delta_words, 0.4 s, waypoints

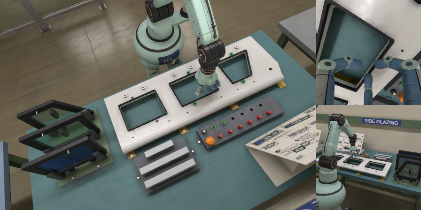R 130 784 490, 0 100 1, 40 1 -91, 28, tips 0 -22 132, 19 11 133, -19 11 133. Base. Camera 866, -10 88 47, 99 11 0

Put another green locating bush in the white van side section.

R right 71 down 12 near 140 tipaway 0 open 1t500500500i500501500m500501500
